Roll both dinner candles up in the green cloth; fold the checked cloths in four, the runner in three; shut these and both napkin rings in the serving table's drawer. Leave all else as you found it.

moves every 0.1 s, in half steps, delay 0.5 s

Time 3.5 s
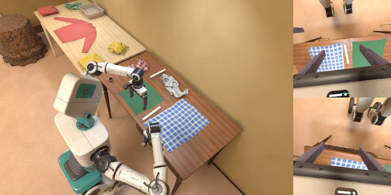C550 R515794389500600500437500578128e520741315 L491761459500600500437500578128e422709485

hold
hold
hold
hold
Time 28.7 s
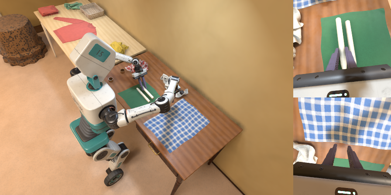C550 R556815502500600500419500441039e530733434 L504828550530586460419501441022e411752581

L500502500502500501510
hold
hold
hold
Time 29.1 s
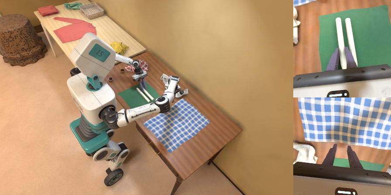C550 R556815502500600500419500441039e530733434 L505832549530586460419501441022e412753581

hold
hold
hold
hold
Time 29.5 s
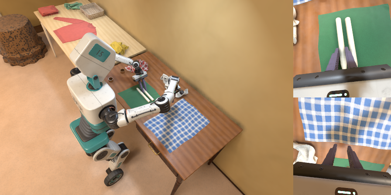C550 R556815502500600500419500441039e530733434 L505833549530587461419501441022e412753581

R495500506 L495480506
R490502513 L490462513
R485504519 L489462514
R484506523 L490474515
R479510530 L493488522506502505500
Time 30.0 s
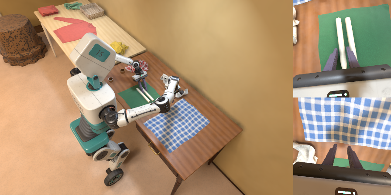C550 R556815502500600500419500441039e530733434 L505833549530587461419501441032e412753581

R473512537 L496498528514502511503
R466516550 L501502534520500516500
R463520557 L505504539524500518500e546468477
R459522562 L508504545525500520500
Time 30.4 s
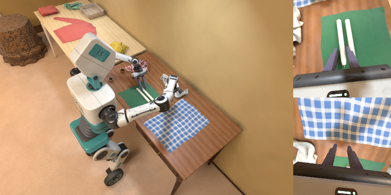C550 R554816505500600500419500441039e529733436 L503826552530587461419501441032e410750582

R456524562 L511504547526500518500
R459524559 L513506545526500518500
R464524553 L510508539524500518500
R474524540 L511506529523500516503
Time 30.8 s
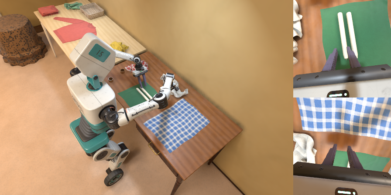C550 R548819515500600500419500441039e527735443 L502826558522593471419501442035e413747581

R482524526 L508506519520500513500
R490520515 L507508511
R497520508 L503514505
R498520503 L502518504
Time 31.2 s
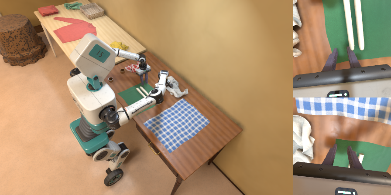C550 R539824528500600499419499441039e521740456 L505827568508599489419500442035e425742574

R498518503 L503520500
R499518502 L504522498
R499518502 L503522500
L500514500
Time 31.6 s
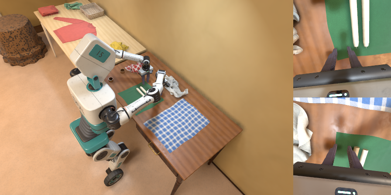C550 R535829533500600500419500442039e517744462 L506828572500600499419500442038e433743567

R500502500
hold
hold
hold
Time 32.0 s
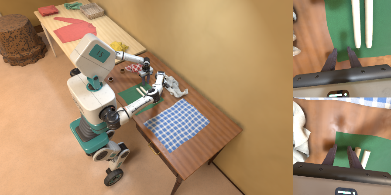C550 R535833533500600500419500441039e517746463 L507833572500600499419500442038e434745567

R500504500 L500502500
R500506500 L500506500
R500508500 L500508500502500501500
R500508500 L500508500
R500508500 L500508500
R500510500500500500497 L500510500500500500497
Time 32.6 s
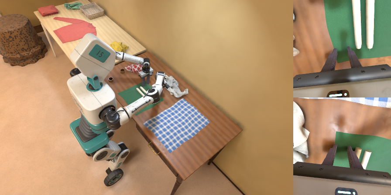C550 R535834533500600500419500441039e516747463 L507834572501600499419500442038e434746567

hold
hold
L500508500500500500509
hold
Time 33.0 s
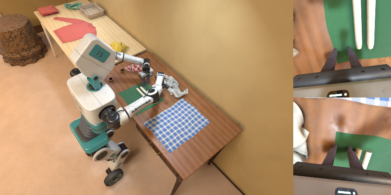C550 R535835534500600500419500441039e516748463 L507835572500600500419500442038e435747566

hold
hold
hold
R500508497500500500495 L498508499500500500495
